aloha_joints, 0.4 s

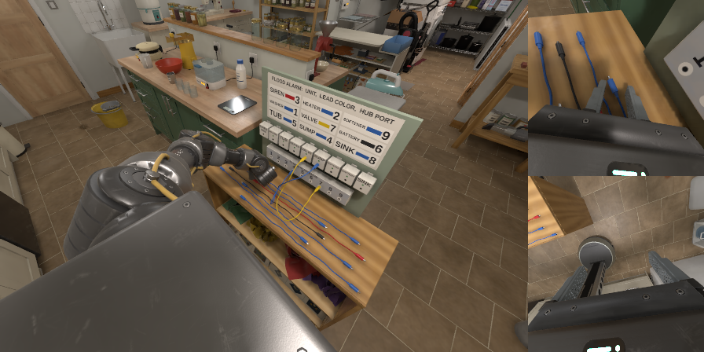R joints -20 134 30 127 -64 33 155, 391 -383 442, 0 0 -100, 0 -100 0, 110. L joints 46 53 -80 74 -33 -64 -31, 546 600 34, 36 68 -64, 88 -47 0, 35. Torso joints 870. Base. Head 48 47. Camera 103 59 746, 46 51 -73, 74 -67 0
[0.811, 0.918, -1.402, 1.294, -0.584, -1.115, -0.538, 0.32, -0.357, 2.344, 0.530, 2.223, -1.118, 0.574, 2.707, 1.00, 0.870, 0.000, 0.000, 0.000, 0.838, 0.821]

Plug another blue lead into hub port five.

[0.807, 0.887, -1.432, 1.196, -0.524, -1.065, -0.558, 0.28, -0.357, 2.344, 0.530, 2.222, -1.118, 0.574, 2.706, 1.00, 0.870, 0.000, 0.000, 0.000, 0.835, 0.821]
